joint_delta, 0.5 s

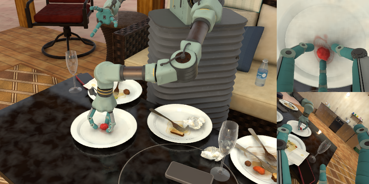R joints 73 60 -96 117 23 16 124, 478 -78 293, 34 94 -7, 94 -33 9, 142, tips 0 -82 147, 71 41 147, -71 41 147. L joints 47 53 -56 82 -144 95 -125, 513 412 22, 8 0 -100, -49 -87 -4, 45, tips 0 30 147, 27 -16 147, -26 -15 146. Torso joints 244. Camera 549 1342 724, -16 -85 -51, -98 18 1

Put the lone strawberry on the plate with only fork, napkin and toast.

R501499499499500501501500 L498498500497498495501492t500495500i496503500m503501501
